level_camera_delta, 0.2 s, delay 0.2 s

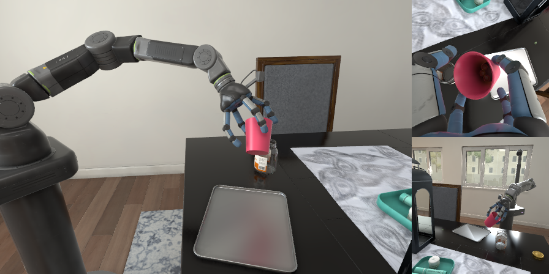R 137 224 602, 52 74 -43, -83 33 -44, 116, tips 0 -66 147, 40 0 153, 0 66 147, -40 0 153. Camera 391, -1 37 93, 100 2 0

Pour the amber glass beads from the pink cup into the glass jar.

R541492496475479512499t500500499i493500499m500500499r508500499
